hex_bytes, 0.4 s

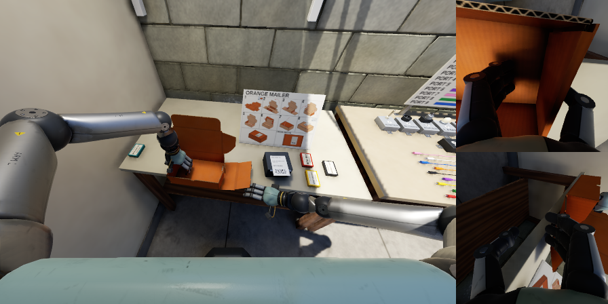R 108 705 303, -76 52 39, -56 -83 0, 44, tips 0 -32 145, 23 30 147, 0 30 147, -23 30 146. L -248 674 424, -2 100 0, -99 -2 12, 61, tips 0 40 145, 23 -37 146, 0 -38 146, -23 -38 146. Base. Head 0 52. Camera 1495, 0 78 62, 100 0 0

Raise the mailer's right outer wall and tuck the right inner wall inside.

6D0B527829DCA36742A588008008008008008008008008008007FD80D80080080080080080088B8008008008007E97FC8008008008007FE812800800800800800
